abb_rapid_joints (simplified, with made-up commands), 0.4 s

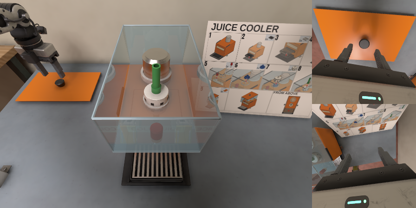R joints 137 70 -101 107 -70 110 40, 369 -341 347, 16 0 -99, -1 -100 0, 80. L joints 93 41 -110 45 -76 79 -7, 571 413 77, 0 0 -100, -17 -99 0, 65. Torso joints 297. Base. Head 0 51. Camera 116 0 445, 63 0 -78, 0 -100 0
T_ROB_R: MoveAbsJ [136.7,70.1,-100.7,107.0,-70.2,109.9,39.9], v10, fine, tool0;
T_ROB_R: g_MoveTo 79.9;
T_ROB_L: MoveAbsJ [92.8,41.0,-109.6,44.8,-75.9,79.1,-7.4], v10, fine, tool0;
T_ROB_L: g_MoveTo 64.9;
Set_torso [297.3];
Set_base [0.0,0.0,0.0];
Set_head [0.0,51.0];

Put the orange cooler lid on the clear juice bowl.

T_ROB_L: MoveAbsJ [89.1,39.2,-109.2,41.6,-75.6,76.5,-9.2], v80, fine, tool0;
